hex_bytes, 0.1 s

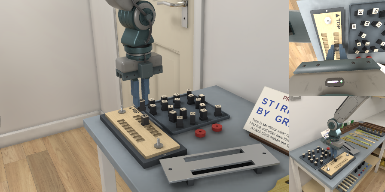R -26 355 802, -1 100 0, 89 1 46, 14. Base. Camera 440, -2 39 92, 100 5 0

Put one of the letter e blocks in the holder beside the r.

7F37FD872800800800FF1800800800
